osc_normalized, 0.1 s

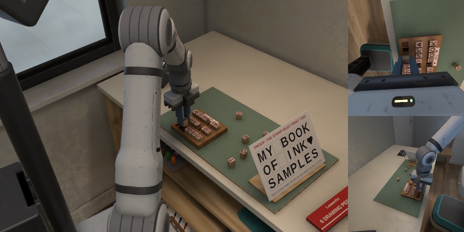R 402 386 76, 0 0 -100, 99 15 0, 18. Camera -80 -481 876, 36 70 -62, 86 -51 -8

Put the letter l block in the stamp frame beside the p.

[0.000, 0.000, -0.026, 0.000, 0.000, 0.000, 1.00]
